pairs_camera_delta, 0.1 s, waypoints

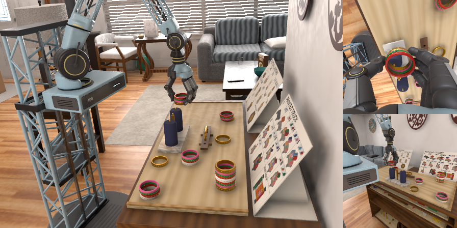R 50 -76 1513, 9 91 40, 88 12 -46, 65, tips 0 -47 176, 30 29 178, 0 42 178, -30 32 177. Base. Camera 723, -7 -91 -40

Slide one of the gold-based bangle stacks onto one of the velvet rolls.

position x=-24 y=+14 z=-16 rotation rx=-0.3 ry=-0.2 rz=+0.2 grip=-15 thumb thumb_x=+0 thumb_y=+15 thumb_z=-2 index index_x=+0 index_y=-11 index_z=-3 middle middle_x=+0 middle_y=-10 middle_z=-1 ring ring_x=+0 ring_y=-2 ring_z=-1 | base forward=+0 left=+0 turn_left=+0.0
